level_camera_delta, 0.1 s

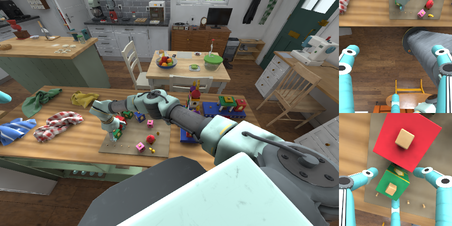R -334 616 366, -11 99 9, 92 13 -37, 76, tips 0 -46 147, 40 23 146, -40 23 146. L -383 138 119, 0 100 0, 90 0 44, 142, tips 0 82 147, 71 -41 147, -71 -41 147. Base. Head -26 49. Camera 670, 0 76 65, 100 0 0

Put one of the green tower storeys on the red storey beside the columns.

R500500500500500500497t500505500i495497500m504498500 L500500500 B500500500 E501500
